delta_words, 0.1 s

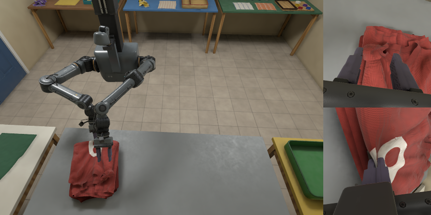R -440 1069 607, 14 71 -68, 11 -70 -71, 4. L -327 959 430, 4 69 -72, -100 0 -5, 50. Base. Camera 1937, 0 76 65, 100 0 0

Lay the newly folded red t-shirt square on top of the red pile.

R left 1 away 7 tipnear 1 close 2 L right 0
